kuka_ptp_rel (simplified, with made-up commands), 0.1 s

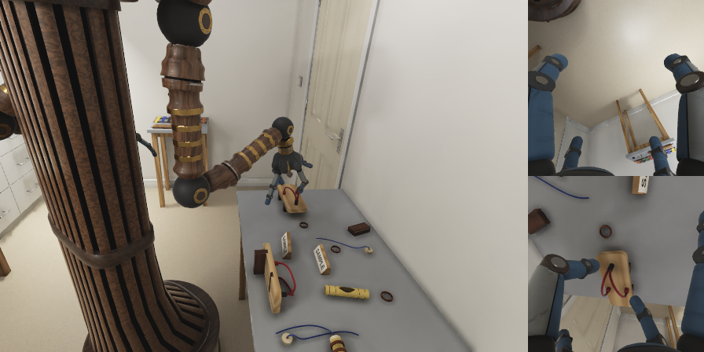R joints -12 -9 22 122 2 -96 -91, 521 -339 181, 28 -7 -96, 13 99 -3, 80, tips 0 -50 179, 145 0 158, 0 50 179, -144 0 160. L joints -8 -51 21 140 2 -76 -32, 239 424 164, 23 25 -94, -87 48 -8, 195, tips 0 110 179, 110 0 179, 0 -110 179, -110 0 179. Torso joints 579. Base. Camera -421 -852 757, 73 51 -45, 60 -80 6

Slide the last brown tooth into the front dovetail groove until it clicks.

R: PTP_REL {A1 1.23, A2 1.77, A3 2.06, A4 -1.96, A5 0.21, A6 0.58, A7 -4.69}
